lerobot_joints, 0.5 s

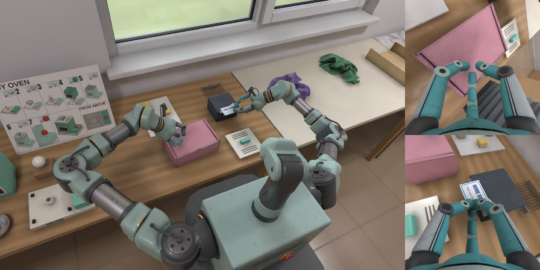R joints 55 55 -45 84 -91 76 -142, 593 -271 89, 35 74 -58, 76 -59 -29, 0, tips 0 -6 145, 4 3 146, -8 3 146. L joints 92 40 -90 105 -94 65 -41, 508 45 118, 9 -60 -80, 5 -80 60, 14, tips 0 15 147, 13 -7 147, -13 -8 146. Torso joints 269. Base. Camera -146 282 975, 56 -29 -77, -40 -92 6
{"right_j1.pos": 55.1, "right_j2.pos": 55.3, "right_j3.pos": -45.2, "right_j4.pos": 83.5, "right_j5.pos": -91.3, "right_j6.pos": 75.6, "right_j7.pos": -142.3, "right_grip.pos": 0, "right_thumb_x.pos": 0.0, "right_thumb_y.pos": -5.7, "right_thumb_z.pos": 145.4, "right_index_x.pos": 3.7, "right_index_y.pos": 3.1, "right_index_z.pos": 146.0, "right_middle_x.pos": -7.6, "right_middle_y.pos": 3.0, "right_middle_z.pos": 145.7, "left_j1.pos": 92.2, "left_j2.pos": 39.6, "left_j3.pos": -90.3, "left_j4.pos": 105.2, "left_j5.pos": -94.0, "left_j6.pos": 64.6, "left_j7.pos": -40.9, "left_grip.pos": 10, "left_thumb_x.pos": 0.0, "left_thumb_y.pos": 15.2, "left_thumb_z.pos": 146.9, "left_index_x.pos": 12.5, "left_index_y.pos": -7.3, "left_index_z.pos": 146.8, "left_middle_x.pos": -12.8, "left_middle_y.pos": -7.8, "left_middle_z.pos": 146.4, "t1.pos": 269.1, "forward.pos": 0.0, "left.pos": 0.0, "turn_left.pos": 0.0}

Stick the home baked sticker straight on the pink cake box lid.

{"right_j1.pos": 61.9, "right_j2.pos": 55.9, "right_j3.pos": -49.6, "right_j4.pos": 89.3, "right_j5.pos": -100.0, "right_j6.pos": 77.9, "right_j7.pos": -140.9, "right_grip.pos": 22, "right_thumb_x.pos": 0.0, "right_thumb_y.pos": 15.3, "right_thumb_z.pos": 130.9, "right_index_x.pos": -23.4, "right_index_y.pos": -13.3, "right_index_z.pos": 121.4, "right_middle_x.pos": 19.4, "right_middle_y.pos": -11.5, "right_middle_z.pos": 122.7, "left_j1.pos": 92.2, "left_j2.pos": 39.7, "left_j3.pos": -90.3, "left_j4.pos": 105.2, "left_j5.pos": -94.0, "left_j6.pos": 64.6, "left_j7.pos": -40.9, "left_grip.pos": 10, "left_thumb_x.pos": 0.0, "left_thumb_y.pos": 15.3, "left_thumb_z.pos": 146.9, "left_index_x.pos": 12.8, "left_index_y.pos": -7.6, "left_index_z.pos": 147.0, "left_middle_x.pos": -12.8, "left_middle_y.pos": -7.8, "left_middle_z.pos": 147.2, "t1.pos": 269.1, "forward.pos": 0.0, "left.pos": -0.1, "turn_left.pos": 0.0}
